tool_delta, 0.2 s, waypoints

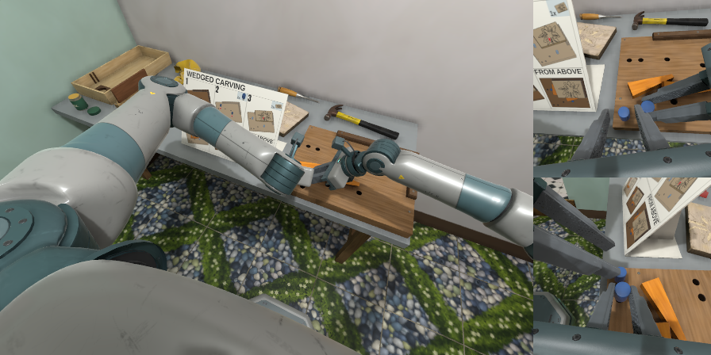R 133 592 435, -55 77 34, 53 0 85, 27. L 75 557 432, 16 77 62, 97 0 -25, 47. Base. Camera 685, 0 81 59, 100 0 0

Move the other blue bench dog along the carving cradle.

R488509460500500500473 L500500500500500500500 B500500500
